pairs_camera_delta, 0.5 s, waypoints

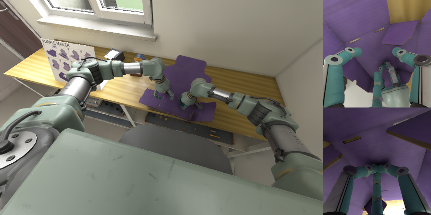R 147 -19 764, -19 35 92, -93 24 -29, 0, tips 0 -6 141, 4 5 142, -8 4 144. L 30 -83 712, 25 45 86, 20 -89 41, 74, tips 0 46 147, 39 -22 146, -39 -22 147. Base. Head 15 59. Camera 659, 0 -51 -86

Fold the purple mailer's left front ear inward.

R: position x=-3 y=+11 z=+11 rotation rx=-0.8 ry=-0.3 rz=+0.1 thumb thumb_x=+0 thumb_y=-2 thumb_z=+3 index index_x=-1 index_y=-3 index_z=+0 middle middle_x=+5 middle_y=-2 middle_z=-3 | L: position x=-3 y=-4 z=-5 rotation rx=-0.3 ry=+0.0 rz=+0.1 grip=-1 thumb thumb_x=+0 thumb_y=+0 thumb_z=+0 index index_x=+0 index_y=+0 index_z=+0 middle middle_x=+0 middle_y=+0 middle_z=+0 | base forward=+0 left=+0 turn_left=+0.0 | head pan=-0.1 tilt=+0.0
